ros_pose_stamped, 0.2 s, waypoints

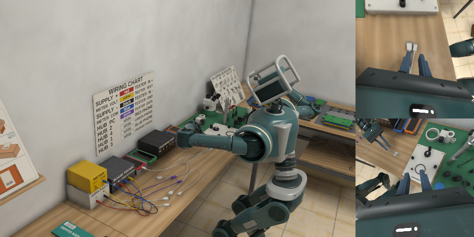R 292 -390 259, 54 39 -74, 59 -81 -1, 26. L 416 -79 57, -22 -63 -75, -95 32 1, 21. Base. Camera -373 1605 1087, 46 -78 -43, -85 -53 4
right_pose: {position: {x: 0.2919, y: -0.3901, z: 0.2589}, orientation: {x: -0.889, y: -0.287, z: -0.339, w: 0.113}}
right_gripper: {position: 0.0260}
left_pose: {position: {x: 0.4163, y: -0.0787, z: 0.0567}, orientation: {x: 0.546, y: -0.758, z: 0.204, w: 0.292}}
left_gripper: {position: 0.0208}
base: {forward: 0.0000, left: 0.0000, turn_left: 0.000}

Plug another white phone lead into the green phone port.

right_pose: {position: {x: 0.2918, y: -0.3901, z: 0.2589}, orientation: {x: -0.889, y: -0.287, z: -0.339, w: 0.112}}
left_pose: {position: {x: 0.4133, y: -0.0880, z: 0.0557}, orientation: {x: 0.546, y: -0.758, z: 0.205, w: 0.291}}
